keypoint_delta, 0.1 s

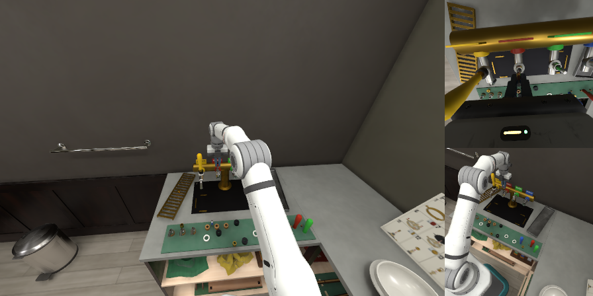R -27 538 686, 0 100 0, 100 0 9, 8. Base. Camera 806, 0 53 85, 100 0 0

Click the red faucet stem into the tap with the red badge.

R501505500508501501492501500 B500500500
